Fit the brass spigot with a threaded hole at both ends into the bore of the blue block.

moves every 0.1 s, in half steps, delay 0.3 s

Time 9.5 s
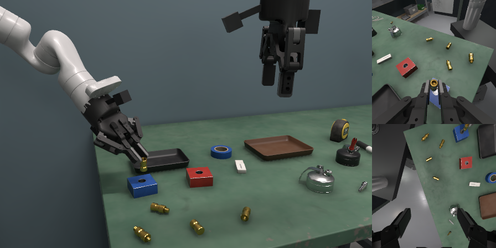C518 R540530382499600501495499600085e553448304 L475574412568565466448510415015e362479408

L500512498
L500508500
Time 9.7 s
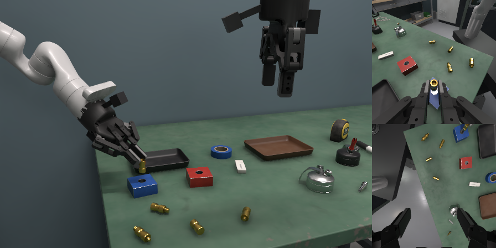C518 R540530382499600501495499600085e553448304 L474575412573558465455503411015e356487412

L498504502
hold
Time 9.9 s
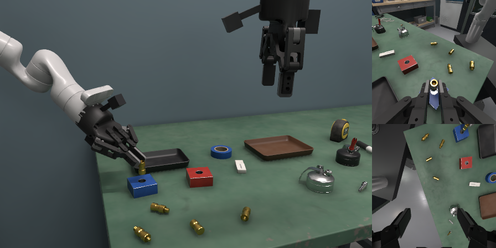C518 R540530382499600501495499600085e553448304 L474577412575555464457500410015e354489413

hold
hold
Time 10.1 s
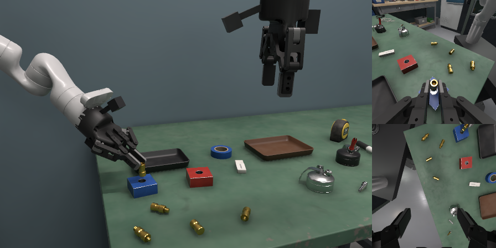C518 R540530382499600501495499600085e553448304 L474577412575555464457500410015e354489413

L500502500
L498504502498500502500
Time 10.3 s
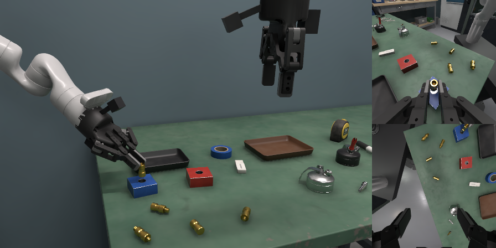C518 R540530382499600501495499600085e553448304 L474578412575555464457500410015e354489413

L498506502
L500506502498500502500
L500508498
